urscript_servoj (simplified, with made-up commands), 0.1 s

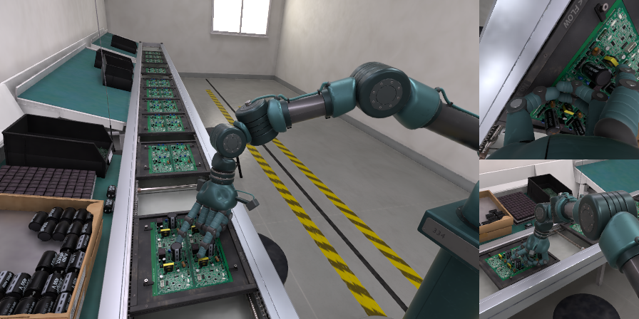R joints 26 65 55 -23 54 -38, 749 -255 57, 16 18 -97, 83 50 23, 0, tips 0 -9 128, 35 91 138, 12 4 130, -12 5 131, -35 91 138. Camera 958 267 562, -40 -80 -45, -91 41 9
servoj([0.4555, 1.1381, 0.9637, -0.4081, 0.9362, -0.6661])
rq_move(255)
set_thumb([0.000, -0.009, 0.128])
set_index([0.035, 0.091, 0.138])
set_middle([0.012, 0.004, 0.130])
set_ring([-0.012, 0.005, 0.131])
set_little([-0.035, 0.091, 0.138])

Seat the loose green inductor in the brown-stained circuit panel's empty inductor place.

servoj([0.4561, 1.1399, 0.9596, -0.4114, 0.9405, -0.6704])
set_thumb([0.000, -0.009, 0.129])
set_middle([0.012, 0.003, 0.130])
set_ring([-0.012, 0.003, 0.129])
